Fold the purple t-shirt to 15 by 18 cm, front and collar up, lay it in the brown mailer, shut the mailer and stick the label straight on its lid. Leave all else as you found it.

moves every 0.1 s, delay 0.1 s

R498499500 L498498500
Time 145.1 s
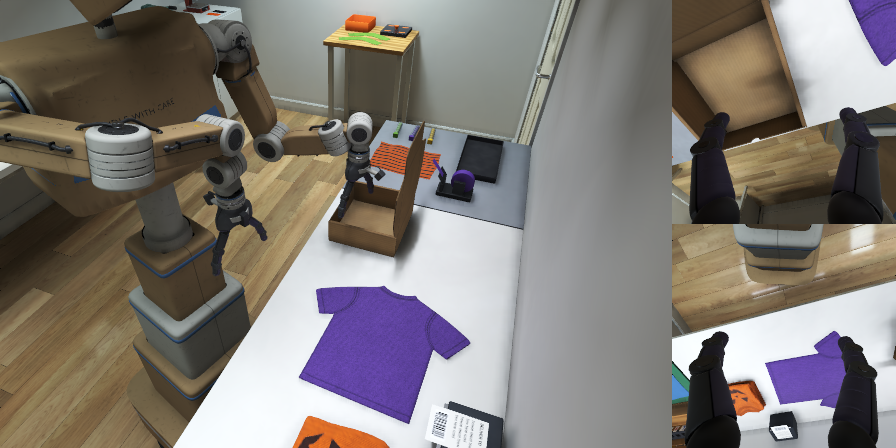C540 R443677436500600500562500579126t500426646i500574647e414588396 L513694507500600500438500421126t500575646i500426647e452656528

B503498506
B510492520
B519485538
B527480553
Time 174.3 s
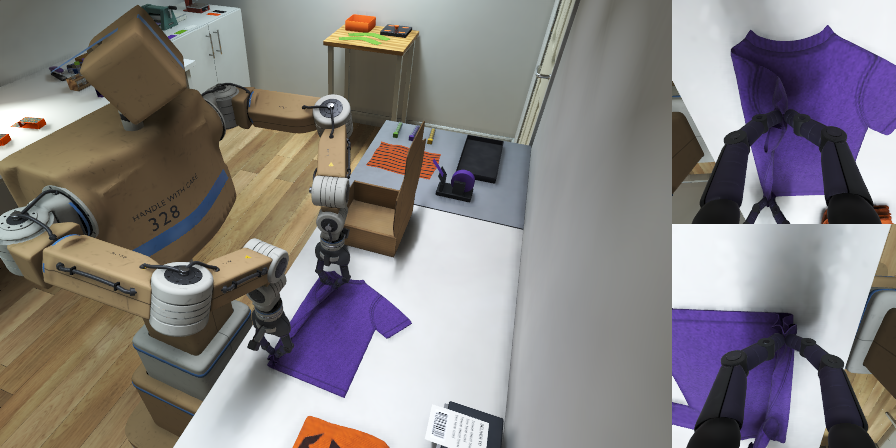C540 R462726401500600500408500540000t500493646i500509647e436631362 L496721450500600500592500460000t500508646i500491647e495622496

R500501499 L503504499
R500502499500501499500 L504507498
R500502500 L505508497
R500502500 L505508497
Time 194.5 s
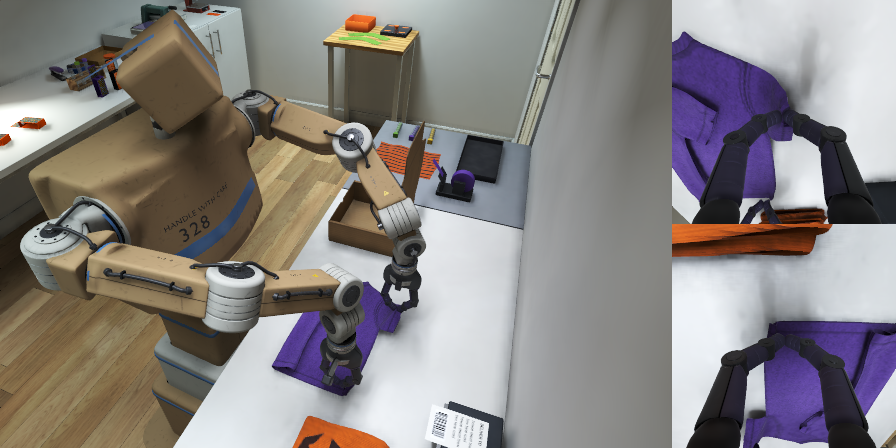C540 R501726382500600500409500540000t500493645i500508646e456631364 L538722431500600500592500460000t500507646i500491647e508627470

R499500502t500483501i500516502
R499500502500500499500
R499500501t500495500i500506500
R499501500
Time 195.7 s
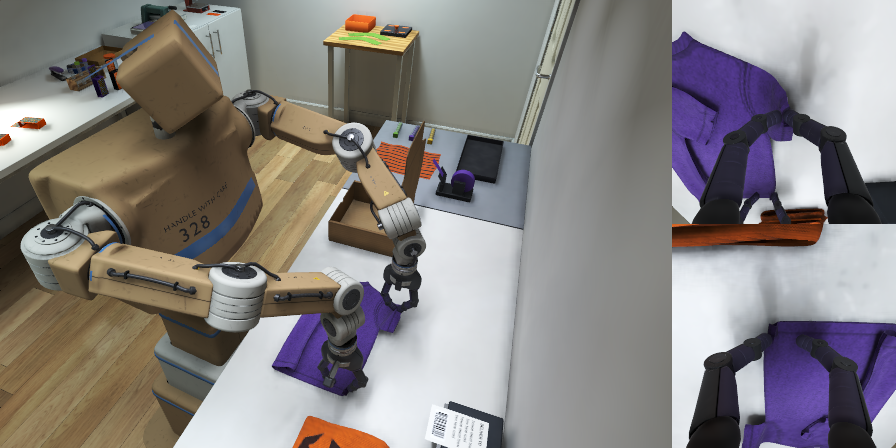C540 R502730383501600500408501540028t500478646i500522647e456634366 L538722431500600500592500460000t500507646i500491647e508627470

Rt500503499i500493498
Rt500505498i500491497
R498500500t500506499i500491498
R498501500t500498502i500505502
R498498500t500496502
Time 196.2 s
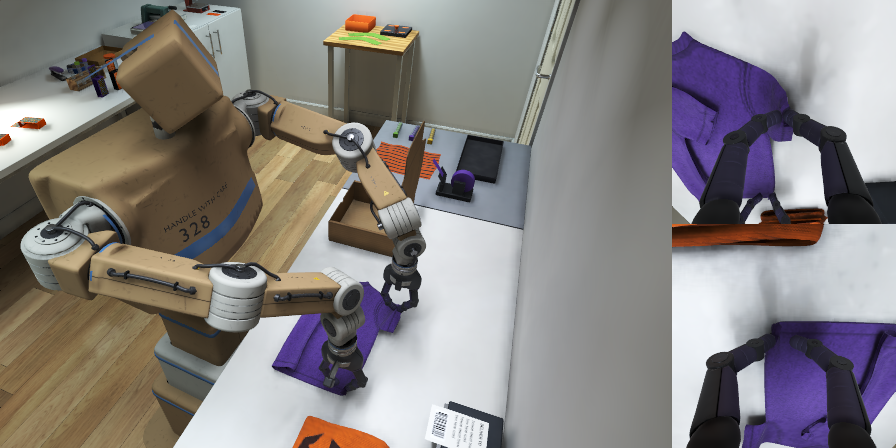C540 R502730383501600500408501540014t500483644i500514644e456634366 L538722431500600500592500460000t500507646i500491647e508627470

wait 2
Ri500501500
R498498500
Rt500505500i500495500
R498499500
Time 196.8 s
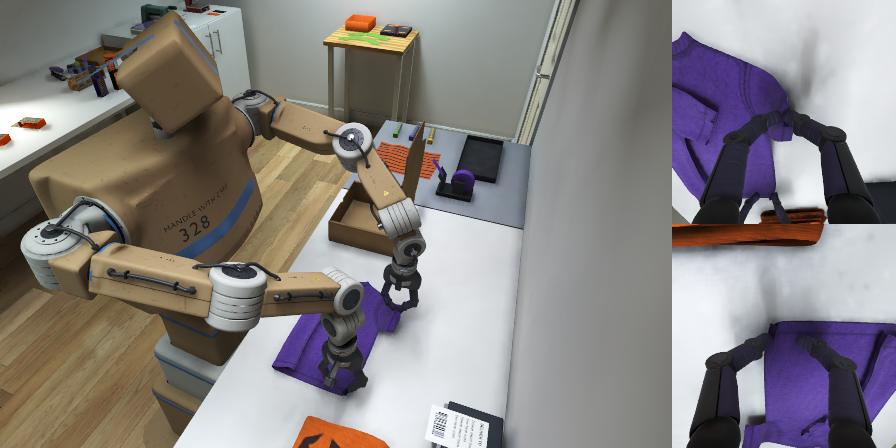C540 R502730383501600500408501540027t500478646i500521647e456634366 L538722431500600500592500460000t500507646i500491647e508627470

R498501500t500505500i500495500
R498502500t500505500i500495500
R498501500t500505500i500495500
R497501500t500505500i500495500
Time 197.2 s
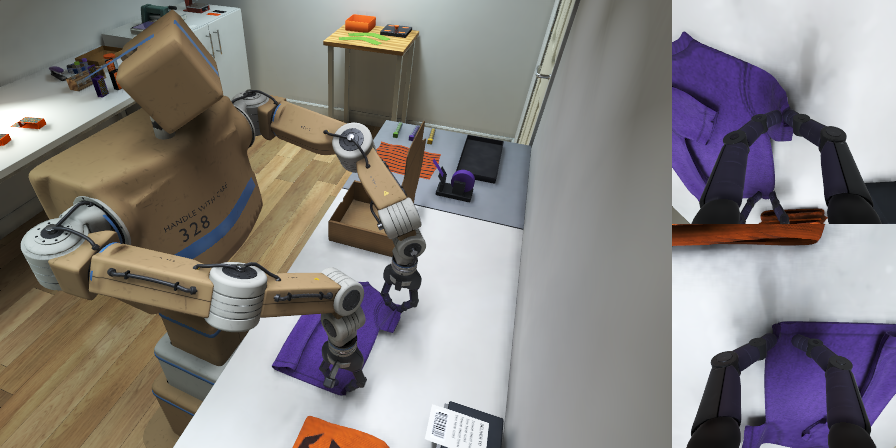C540 R502730383501600500408501540015t500484646i500516647e456634366 L538722431500600500592500460000t500507646i500491647e508627470

R497502500t500505500i500495500
Rt500505500i500495500
R498501499t500505500
Rt500506500i500497501
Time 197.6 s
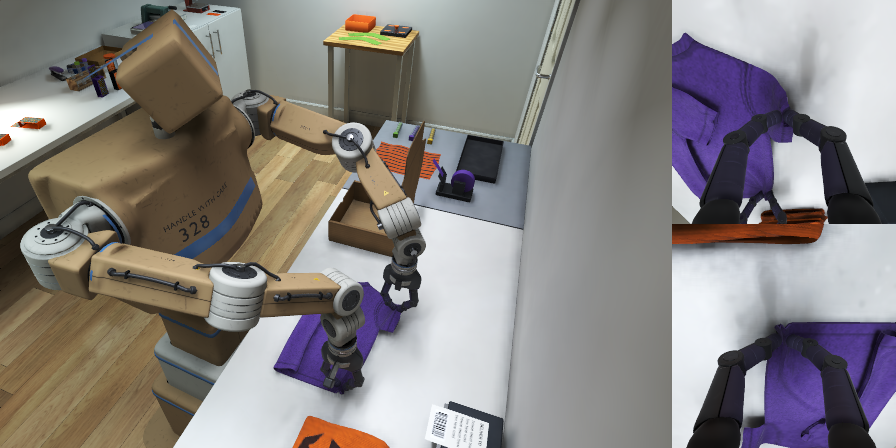C540 R502731383501600500408501540003t500490646i500510646e456635367 L538722431500600500592500460000t500507646i500491647e508627470

Rt500506500i500496501
Rt500507499i500501500
Rt500508496i500491496
Rt500517491i500478489
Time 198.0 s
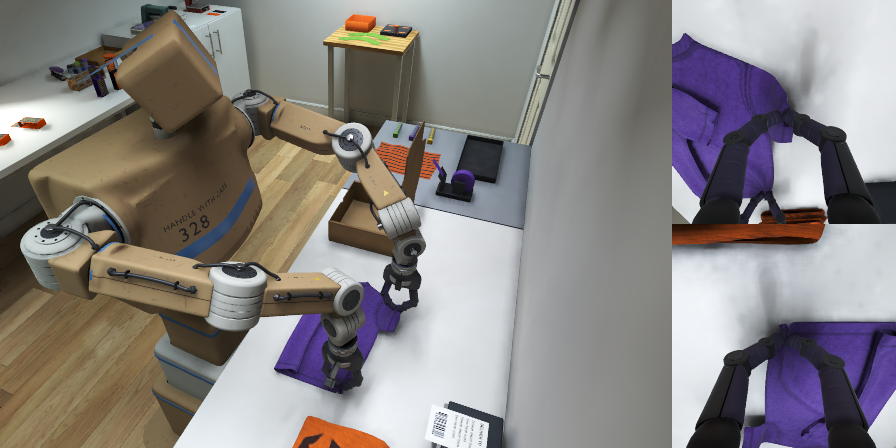C540 R502730383501600500408501540001t500492648i500510647e456634366 L538722431500600500592500460000t500507646i500491647e508627470

R497501500t500524485i500466480
Rt500526485i500464479
Ri500465479
R497501500
hold
hold
hold
hold
hold
R497502500
hold
R497501500
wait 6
R497500500 L497496501
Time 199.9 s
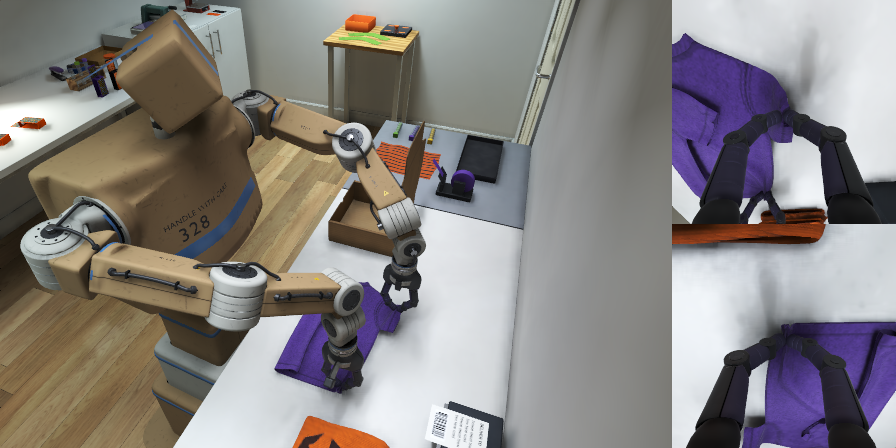C540 R502731383501600500408501540000t500494647i500510646e456635367 L538722431500600500592500460000t500507646i500491647e508627470

R497498500 L496494502
R497496500 L494493503
R496494500 L493493504
R496493500 L492492504
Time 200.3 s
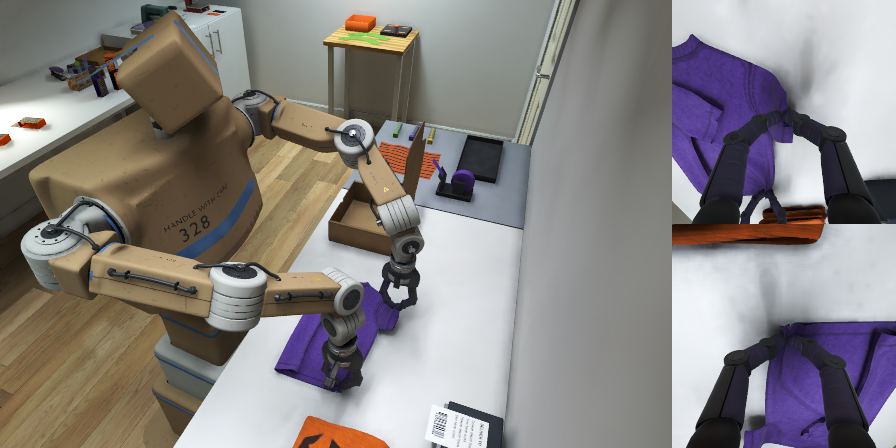C540 R502730383501600500408501540000t500494647i500510646e456634366 L537720432500600500591500460000t500507646i500491647e508626472

R497492500 L491491504
R496492500500500501500 L490491504
R496493501 L490491504
R496494501 L492492504
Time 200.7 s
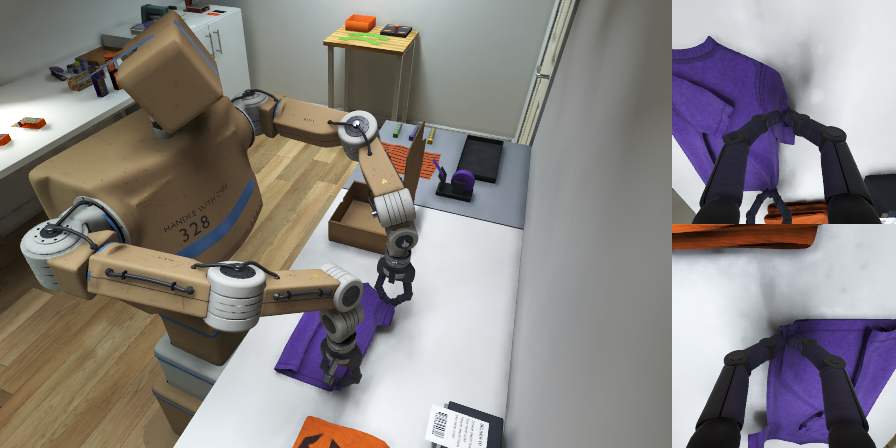C540 R501727383500600500408500540000t500494647i500510646e456632365 L534717433500600500592500460000t500507646i500491647e510623476

R496495501 L493493503
L495496502
R497498500
hold
